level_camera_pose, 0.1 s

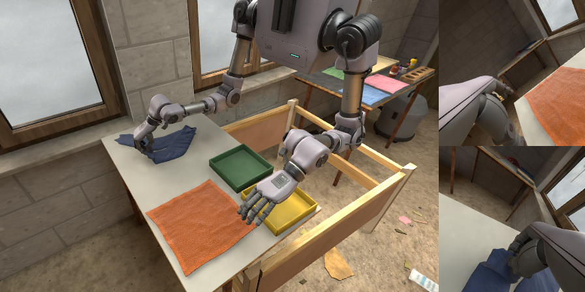R -321 704 841, 5 100 2, -94 5 -34, 0, tips 15 48 120, 22 59 125, 5 58 125, -11 52 122, -29 53 110. L 110 600 449, -27 95 -16, 81 31 50, 96, tips 15 12 123, 26 -105 124, 5 -106 125, -16 -106 122, -40 -102 103. Base. Camera 759, 0 63 78, 100 0 0
R420676460505600502406505466000t500500500i500500500m500500500r500500500l500500500 L528650362473595484581531550096t500500500i500500500m500500500r500500500l500500500 B500500500

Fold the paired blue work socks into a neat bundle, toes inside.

R420675461505600502406505467000t505527484i498477490m500489495l500501500
